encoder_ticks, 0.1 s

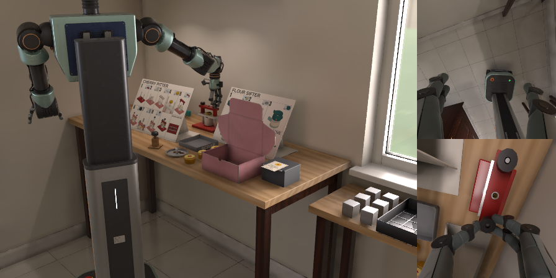R joints 15 56 54 54 -84 20, 406 -680 151, 0 0 -100, 65 -76 0, 17, tips 0 -18 145, 12 17 146, -12 16 146. L joints 13 -5 101 -5 -114 89, 472 211 159, 0 0 -100, 0 -100 0, 126, tips 0 75 145, 12 -74 147, -12 -74 147. Torso joints 901. Base. Camera -1878 270 796, 88 -35 -32, -37 -93 -1
2215,2691,2668,2662,1094,2280,17,0,-18,145,12,17,146,-12,16,146,2192,1992,3196,1988,756,3061,126,0,75,145,12,-74,147,-12,-74,147,901,0,0,2048

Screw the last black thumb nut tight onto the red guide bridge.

2227,2684,2657,2657,1092,2603,2,0,-6,141,12,7,142,-12,10,144,2194,1991,3194,1987,756,3060,126,0,75,145,12,-74,147,-12,-74,147,900,0,0,2048
